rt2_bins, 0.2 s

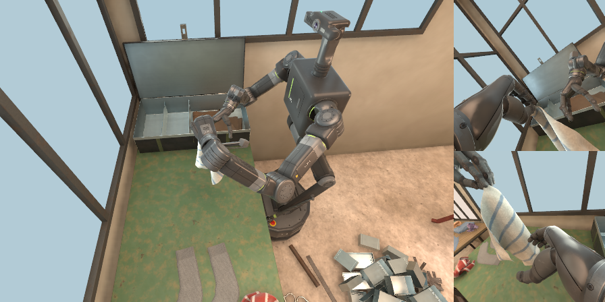R 431 106 1126, -3 79 -61, 99 9 6, 72, tips 15 3 124, 21 90 125, 4 91 125, -12 91 121, -28 92 108. L 498 209 1289, 12 -63 -77, -15 75 -64, 0, tips 14 -38 122, 21 -48 125, 5 -48 126, -12 -47 122, -27 -49 109. Base. Camera 497 860 1933, -8 -63 -77, -99 12 0

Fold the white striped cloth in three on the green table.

0 130 134 128 141 137 126 62 128 128 128 128 128 128 128 128 128 128 128 128 128 128 128 128 123 129 129 129 107 255 128 128 128 128 128 128 128 128 128 128 128 128 128 128 128 128 128 128
